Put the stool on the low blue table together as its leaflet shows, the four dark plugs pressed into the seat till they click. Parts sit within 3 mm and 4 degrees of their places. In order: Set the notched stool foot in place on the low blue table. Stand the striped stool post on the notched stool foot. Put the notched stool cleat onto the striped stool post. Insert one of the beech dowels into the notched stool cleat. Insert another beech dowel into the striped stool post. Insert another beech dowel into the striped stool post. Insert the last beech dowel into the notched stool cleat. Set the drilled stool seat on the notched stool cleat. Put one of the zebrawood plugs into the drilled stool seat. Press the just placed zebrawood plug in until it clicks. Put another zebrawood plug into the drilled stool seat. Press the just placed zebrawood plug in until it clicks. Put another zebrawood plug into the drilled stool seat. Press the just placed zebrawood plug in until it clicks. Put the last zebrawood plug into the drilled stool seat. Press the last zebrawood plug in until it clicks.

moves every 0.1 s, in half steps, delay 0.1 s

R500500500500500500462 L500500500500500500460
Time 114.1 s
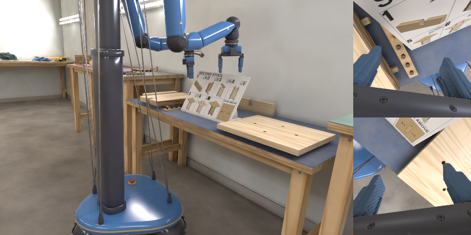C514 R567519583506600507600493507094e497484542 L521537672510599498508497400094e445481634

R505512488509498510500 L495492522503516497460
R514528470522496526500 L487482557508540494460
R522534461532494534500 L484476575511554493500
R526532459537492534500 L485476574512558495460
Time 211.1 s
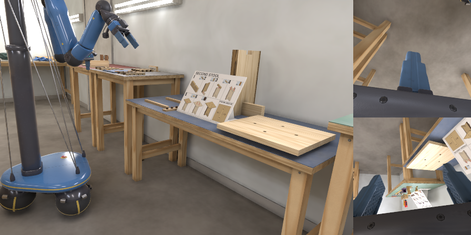C514 R437491567563574477533502594094e350508602 L303541802495599511438506421000e280512726

B471538481
B470539480
B468540479
B467541479
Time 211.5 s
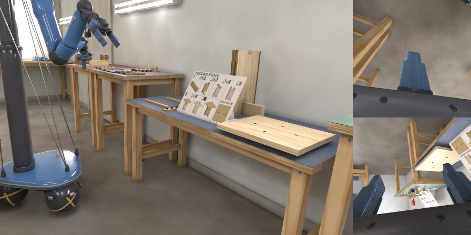C514 R412491568561574473539502592094e327508608 L292541811496599512434506425000e265512736

B467542479
B467543478
B467543478
B467542478
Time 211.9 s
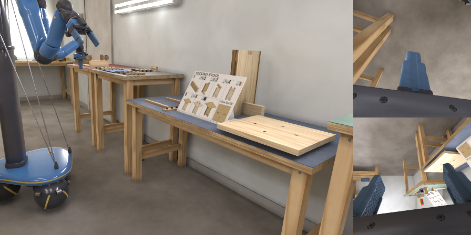C514 R384491570559574469545502589094e302508616 L281541820497599512429506430000e249512748

B468541479
B468541479
B469540480
B470537481
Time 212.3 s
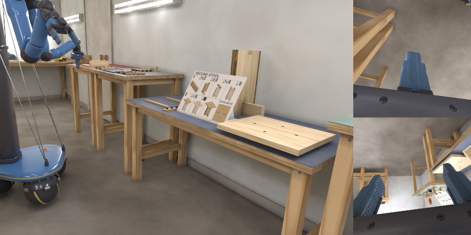C514 R357491574557574465551502586094e279508625 L271541831497599512424506435000e234512761

B472536482
B473534482
B475532483
B477529485
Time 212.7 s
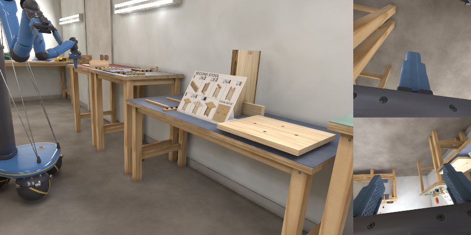C514 R334491579555574462555502583094e259508634 L263542840498599512421506439000e223512772

B479526487
B482523488
B484520490
B487517491
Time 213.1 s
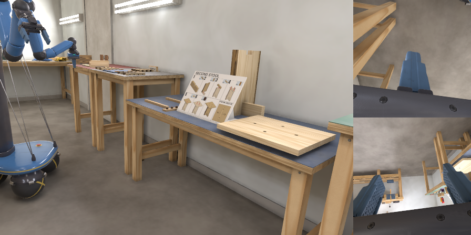C514 R318491583554574460559502581094e247508641 L258541847499599512418506442000e215512780

B489513493
B492509495
B495506497
hold
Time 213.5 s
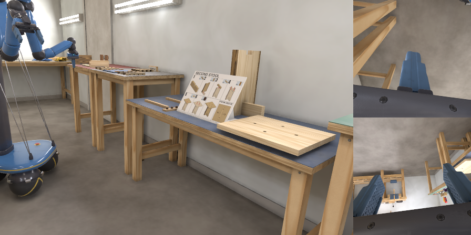C514 R311491585553574459560502580094e241508644 L255542850499599512417506444000e212512783

hold
hold
hold
hold
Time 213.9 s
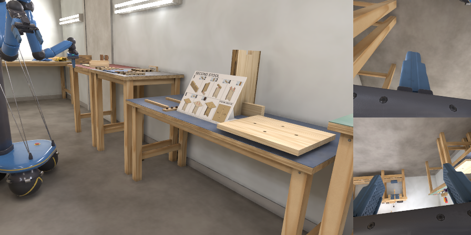C514 R311491585552574459560502580094e241508644 L256541850499599512417506444000e212512783

hold
E504502
E516510
E526517
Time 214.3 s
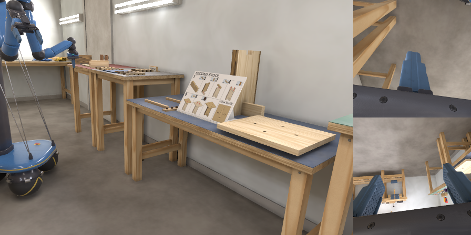C514 R310491585553574459560502580094e241508644 L255541850499599512417506444000e212512783

E524516
hold
hold
hold
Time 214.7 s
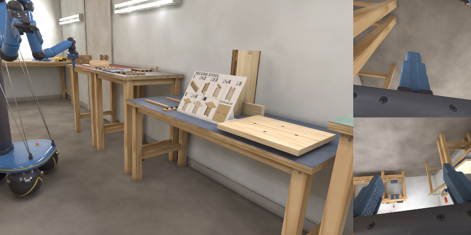C514 R311491585553574459560502580094e241508644 L255541850499599512417506444000e212512783

hold
hold
hold
L514506489499526497500
L528510478498552495500
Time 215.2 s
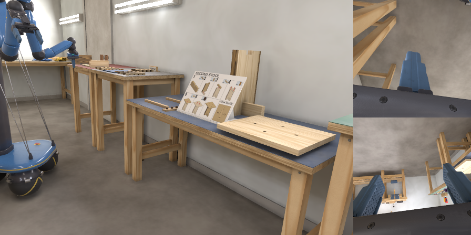C514 R311491585553574459560502580094e241508644 L257542849501599512413507451000e212512783

L532512471500560496500
L534510472501560494500
L535510470501560494500
L533510469501560494500
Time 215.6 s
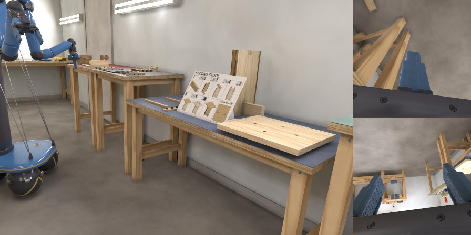C514 R311491585553574459560502580094e241508644 L264545843510599510401510495000e210513780

L535510470501560494500
L535510470501560494500
L533510469503560495500
L533508469504558493500
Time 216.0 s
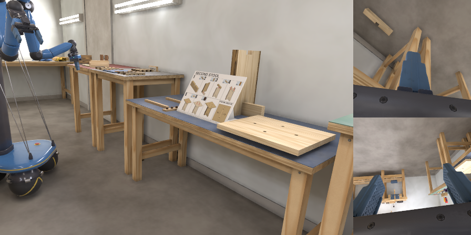C514 R311491585553574459560502580094e241508644 L272547836517598505410514541000e209513778

L532508467504558493500
L532508467504560493500
L531508468504560493500
L531508468504560493500
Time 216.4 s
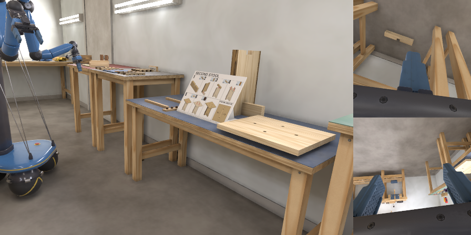C514 R311491585553574459560502580094e241508644 L279549829523597498438516577000e210513777

L532508467504560493500
L532508467504558491500
L530506466505558489500
L530506466504560491500
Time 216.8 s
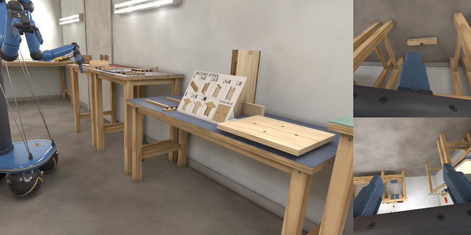C514 R311491585553574459560502580094e241508644 L286551821527596490480516597000e211513778

L530508466503560490500
L528508465503558488500
L528508465506558487500
L529508463506558487500
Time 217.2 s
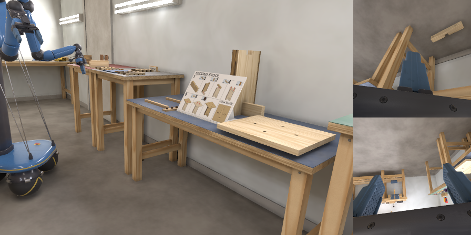C514 R311491585553574459560502580094e241508644 L293553814528594481527512596000e213513779

L527508462506558487500
L527506462506560487500
L527506464506560487500
L523508467503554488500
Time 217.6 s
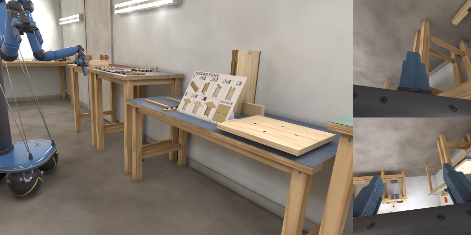C514 R311491585553574459560502580094e241508644 L299554805526593473567503574000e217512780

L515504478502532492500
hold
hold
L498500499500500500500
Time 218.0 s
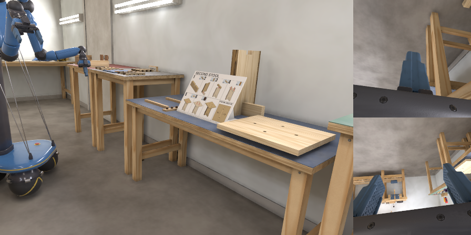C514 R311491585553574459560502580094e241508644 L301555803525592470577500564000e218512780

L500500500
E498499
E486492
E468481
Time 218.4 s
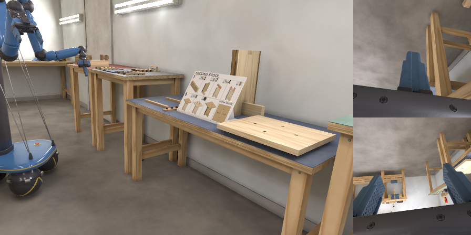C514 R311491585553574459560502580094e241508644 L301555803525592470577500564000e219512780

E458475
E465479
hold
hold
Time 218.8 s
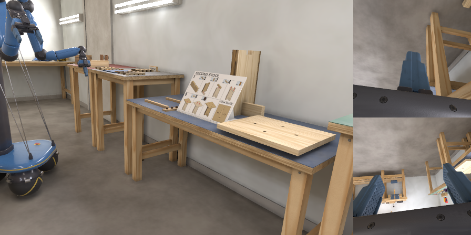C514 R311491585553574459560502580094e241508644 L301555803525592470577500564000e219512780

hold
hold
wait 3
R500502500 L500502500
R500508500e500508500 L500508500e498508499
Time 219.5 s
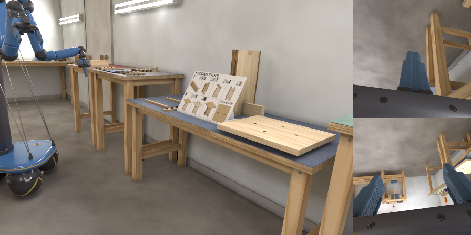C514 R311491585553574459560502580094e241508644 L301555803525592470577500564000e219512780

R500514500e501516498 L500514500e498516499
R500520500e501522498 L498520499e500524500
R500526500e501528498 L500526500e500528500
R500532500e500534500 L500532500e500534500
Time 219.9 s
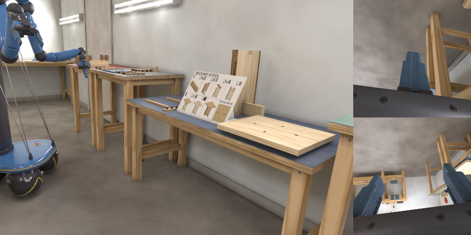C514 R311496585553574459560502580094e241513644 L301560803525592470577500564000e218517780

R500538500e500538500 L500538500e500538500
R500544500e497542503 L500544500e498540499
R500550500e494544507 L500550500e498540499
R498546499e495542505 L500546500e498540499
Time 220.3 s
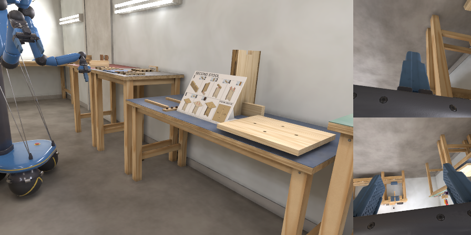C514 R311506585553574459560502580094e240522645 L301570802525592470577500564000e218525780

R498542499e498540501 L500542500e498540499
R500538500e500540500 L500538500e500540500
R500538500e500540500 L500538500e500540500
R500538500e500540500 L500538500e500540500
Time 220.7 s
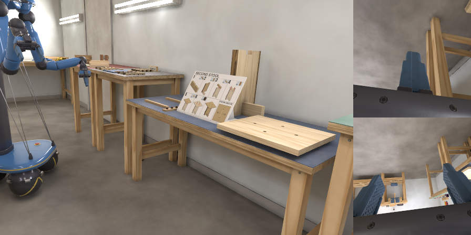C514 R311515585553574459560502580094e240531645 L301579802525592470577500564000e218534780

R500540500e500540500 L500540500e498540499
R500538500e500540500 L500538500e500540500
R499538502e500540500 L498538499e500540500
R500538500e500540500 L500538500e500540500
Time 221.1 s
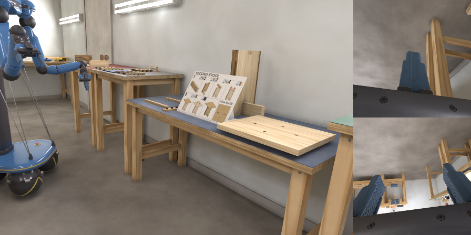C514 R311524585553574459560502580094e240540645 L301588802525592470577500564000e218543780

R500538500e501540498 L500538500e500540500
R500540500e500540500 L500540500e500540500
R500540500e500540500 L500540500e500540500
R498538499e501540498 L500538500e500540500
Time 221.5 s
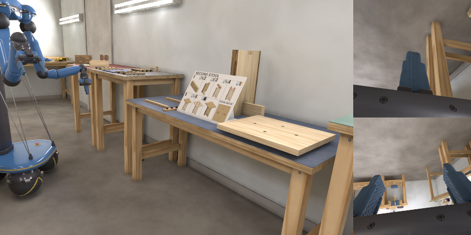C514 R311533585553574459560502580094e240549645 L301597802525592470577500564000e218552780

R498540499e500540500 L500540500e500540500
R500540500e500540500 L500540500e500540500
R500538500e500540500 L499538502e500540500
R500538500e501540498 L499538502e500540500
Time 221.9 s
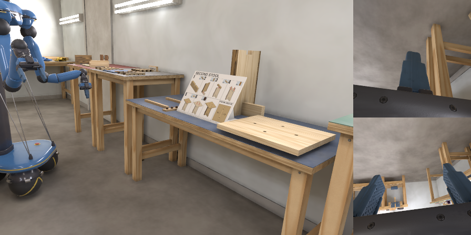C514 R311542585553574459560502580094e240558645 L301606803525592470577500564000e218561780

R500542500e500540500 L500540500e498540499
R500540500e500540500 L500540500e498540499
R500538500e500540500 L498538499e498540499
R500536500e502538499 L498536499e500540500
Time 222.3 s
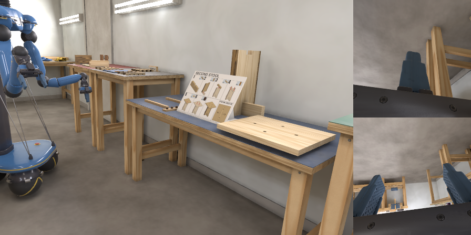C514 R311551585553574459560502580094e240567645 L301615803525592470577500564000e218570780

R500538500e500540500 L500540500e500540500
R500538500e500540500 L500540500e500540500
R500540500e500540500 L500540500e500540500
R500540500e500540500 L500540500e500540500
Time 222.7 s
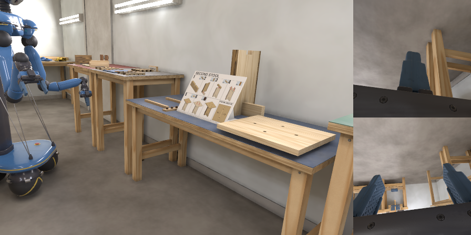C514 R311560585553574459560502580094e240576645 L301624803525592470577500564000e218579780

R498540499e499540502 L500540500e500540500
R498540501e500540500 L500538500e500540500
R500540500e500540500 L500540500e500540500
R500538500e500540500 L500538500e500540500
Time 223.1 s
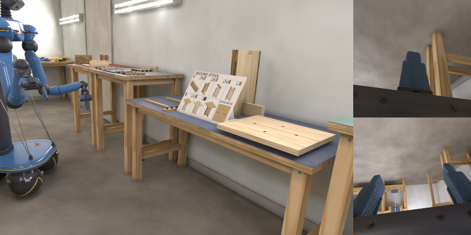C514 R311569585553574459560502580094e240585645 L301633803525592470577500564000e218588780

R500538500e500540500 L500538500e500540500
R500540500e500540500 L500540500e500540500
R500540500e500540500 L500540500e500540500
R500540500e500540500 L500540500e500540500
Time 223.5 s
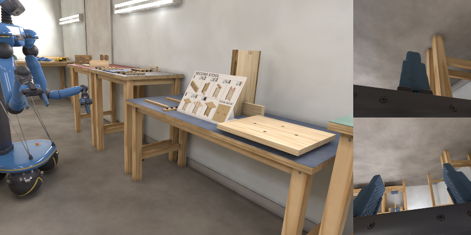C514 R311578585553574459560502580094e240594645 L301642803525592470577500564000e218597780

R500538500e500540500 L500538500e500540500
R500536500e502538499 L500536500e500540500
R500530500e505538495 L500530500e500540500
R500522500e508532494 L500522500e500536500
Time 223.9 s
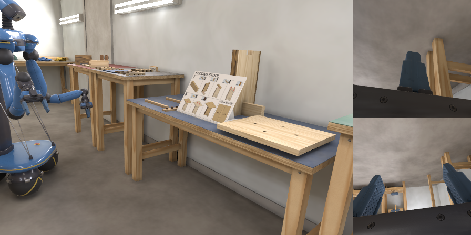C514 R311586585553574459560502580094e241603644 L301650803525592470577500564000e218606780

R500516500e503522497 L500516500e500524500
R500510500e500512500 L500512500e500512500
hold
hold
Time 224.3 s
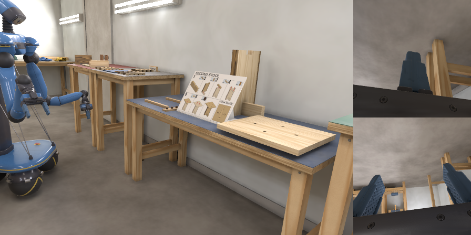C514 R311588585553574459560502580094e241606644 L301652803525592470577500564000e219609780

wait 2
R498504499 L500502500
R498508499e498508501 L500508500e498508499
R500516500e500516500 L500516500e498516499
R500524500e502524499 L498524499e498526499
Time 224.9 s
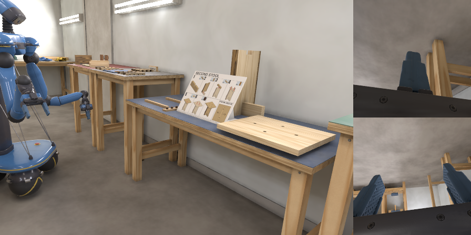C514 R310590585553574459560502580094e241608644 L301654803525592470577500564000e218611780

R500530500e502532499 L500530500e500532500
R500536500e500538500 L500536500e500538500
R500542500e497540503 L500544500e500540500
R500550500e494542507 L500550500e498540499
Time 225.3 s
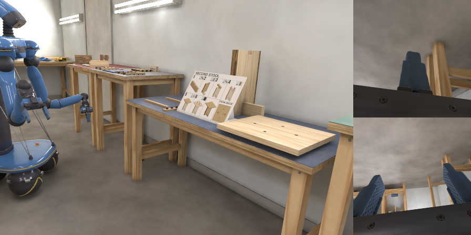C514 R311597585553574459560502580094e241616644 L301661803525592470577500564000e218619780

R500548500e495542505 L500548500e498540499
R500542500e499540502 L500540500e498540499
R500538500e500540500 L500538500e500540500
R500538500e500540500 L500538500e500540500
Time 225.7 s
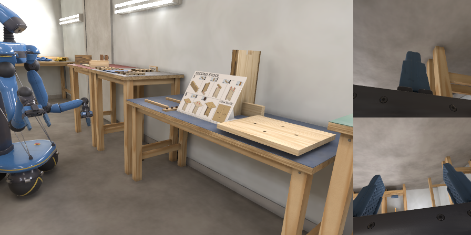C514 R311608585553574459560502580094e240625645 L301672803525592470577500564000e218628780

R500540500e500540500 L500540500e500540500
R500540500e499540502 L500540500e500540500
R500538500e500540500 L500538500e500540500
R500540500e499540502 L500540500e500540500
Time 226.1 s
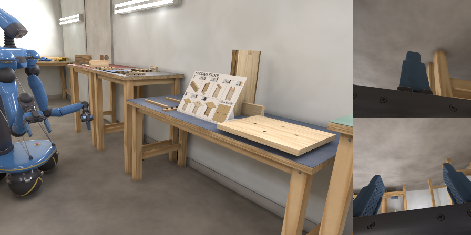C514 R311617585553574459560502580094e240634645 L301681802525592470577500564000e218637780

R500540500e500540500 L500540500e500540500
R500538500e500540500 L500538500e500540500
R500536500e501540498 L500536500e500540500
R500540500e500540500 L500540500e500540500
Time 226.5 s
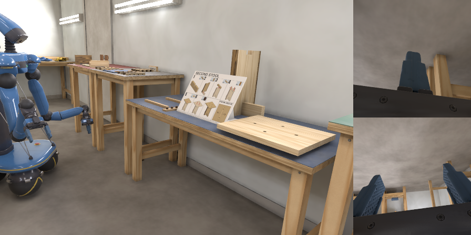C514 R311626585553574459560502580094e240643645 L301690802525592470577500564000e218646780

R500540500e500540500 L500540500e500540500
R498542499e498540501 L500540500e498540499
R498538499e500540500 L500538500e500540500
R499536502e502540499 L500538500e500540500
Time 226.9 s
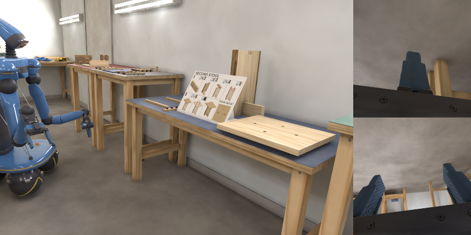C514 R310635585553574459560502580094e240652645 L301699802525592470577500564000e218655780

R500538500e502540501 L500538500e500540500
R500540500e500540500 L500540500e498540499
R500542500e500540500 L500540500e498540499
R500540500e500540500 L500540500e500540500
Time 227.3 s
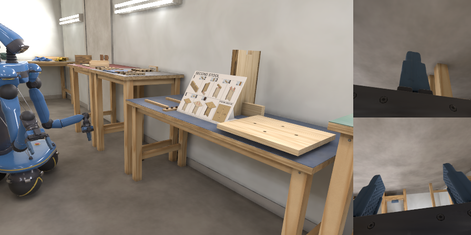C514 R311644585553574459560502580094e240661645 L301708802525592470577500564000e218664780

R500538500e501540498 L500538500e500540500
R500540500e500540500 L500540500e498540499
R500540500e499540502 L500540500e498540499
R500538500e500540500 L500538500e500540500
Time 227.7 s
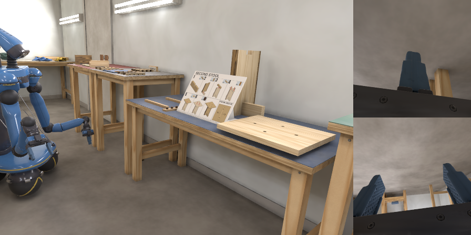C514 R311653585553574459560502580094e240670645 L301717802525592470577500564000e218673780

R500538500e501540498 L500538500e500540500
R500538500e501540498 L500538500e500540500
R500534500e503538497 L500536500e500540500
R500528500e508536494 L500528500e500540500
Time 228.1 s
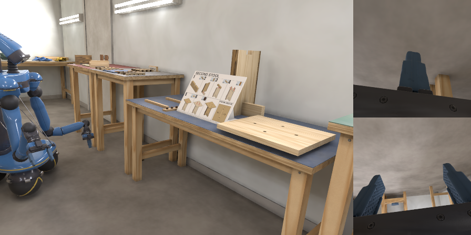C514 R311661585553574459560502580094e240679644 L301725802525592470577500564000e218682780

R500520500e505526495 L500518500e500530500
R500512500e502514499 L500512500e500514500
hold
hold
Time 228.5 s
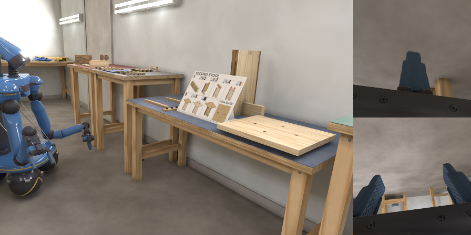C514 R311665585553574459560502580094e241682644 L301729802525592470577500564000e219686780

hold
B502501500
B506503500
B511506500
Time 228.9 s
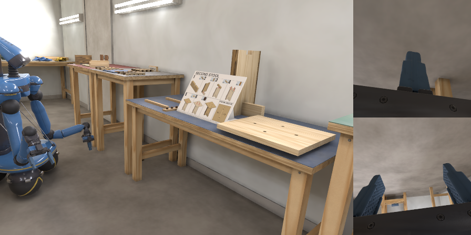C514 R312665586553574459560502580094e242682644 L302729803525592470577500564000e220686781

B517509500
B523511500
B528514500
B532516500
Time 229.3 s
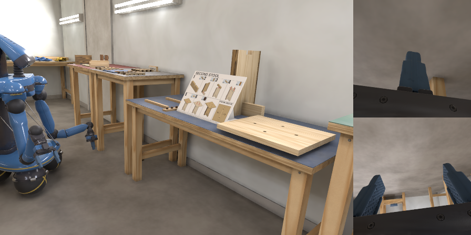C514 R320665592553574459560502580094e251682651 L311729809525592470577500564000e228686787

B536518500
B539520500
B542522500
B544523500
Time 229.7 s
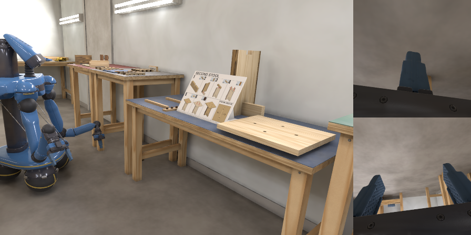C514 R336665603553574459560502580094e267682662 L327729821525592470577500564000e244686798

B546524500
B547524500
B547524500
B547523500
